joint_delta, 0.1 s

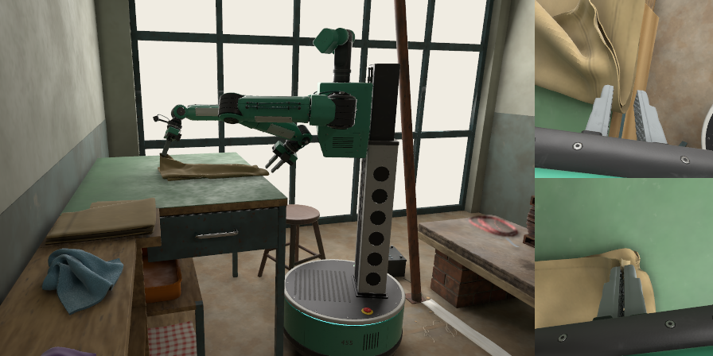R joints 81 9 -75 40 87 -67 1, 858 -55 878, 27 39 -88, 46 -85 -24, 3. L joints 92 1 -118 140 -141 101 69, 350 -10 833, 66 -11 -74, -74 -29 -61, 24. Torso joints 552. Base. Camera 203 1714 1225, 9 -97 -25, -100 -10 1

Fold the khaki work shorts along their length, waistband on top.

R508509491531493490532499 L518468494506523501538500 B500500500
